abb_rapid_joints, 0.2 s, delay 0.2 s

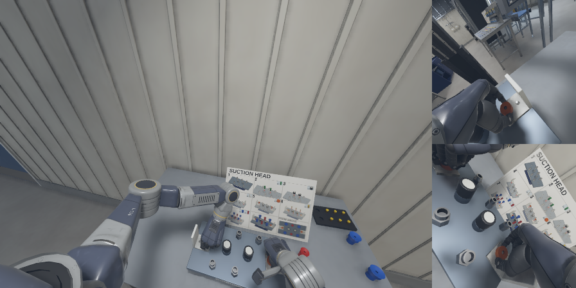R joints 88 23 -121 114 3 -70 16, 392 -124 96, 0 -14 -99, 93 36 -5, 13, tips 16 27 124, 15 66 125, 6 45 62, -10 43 56, -22 42 51. L joints 17 67 -101 64 93 -104 -135, 391 134 96, 0 15 -99, 99 -17 -3, 13, tips 17 -27 124, 15 -65 125, 7 -45 63, -10 -43 56, -22 -42 51. Torso joints 734. Base. Camera 121 23 767, 82 21 -54, 25 -97 0
T_ROB_R: MoveAbsJ [88.2,23.2,-121.1,114.4,3.1,-70.3,16.5], vmax, fine, tool0;
T_ROB_R: g_MoveTo 13.5;
T_ROB_R: Set_thumb [16.2,26.9,124.1];
T_ROB_R: Set_index [14.9,65.7,125.2];
T_ROB_R: Set_middle [6.4,45.1,62.5];
T_ROB_R: Set_ring [-9.9,43.1,55.8];
T_ROB_R: Set_little [-21.8,41.7,51.3];
T_ROB_L: MoveAbsJ [16.6,66.7,-100.8,64.2,93.3,-104.5,-134.9], vmax, fine, tool0;
T_ROB_L: g_MoveTo 13.2;
T_ROB_L: Set_thumb [17.2,-27.1,123.9];
T_ROB_L: Set_index [14.8,-65.5,125.5];
T_ROB_L: Set_middle [6.8,-45.0,62.6];
T_ROB_L: Set_ring [-10.1,-43.1,55.9];
T_ROB_L: Set_little [-22.0,-41.9,50.6];
Set_torso [734.0];
Set_base [0.0,0.0,0.0];

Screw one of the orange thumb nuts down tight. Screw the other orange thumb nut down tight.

T_ROB_R: MoveAbsJ [82.7,27.3,-112.7,112.5,19.0,-68.4,-1.0], vmax, fine, tool0;
T_ROB_R: g_MoveTo 16.8;
T_ROB_R: Set_thumb [16.2,24.0,124.1];
T_ROB_R: Set_index [14.9,68.1,125.4];
T_ROB_R: Set_middle [6.4,45.2,62.5];
T_ROB_R: Set_ring [-10.1,43.4,55.6];
T_ROB_R: Set_little [-21.1,40.8,52.1];
T_ROB_L: MoveAbsJ [21.9,65.0,-98.2,65.9,94.5,-100.6,-123.4], vmax, fine, tool0;
T_ROB_L: g_MoveTo 16.1;
T_ROB_L: Set_thumb [17.0,-24.5,124.1];
T_ROB_L: Set_index [14.7,-68.1,125.7];
T_ROB_L: Set_middle [6.8,-45.1,62.6];
T_ROB_L: Set_ring [-10.2,-43.3,55.8];
T_ROB_L: Set_little [-21.6,-42.0,50.5];
Set_torso [735.2];
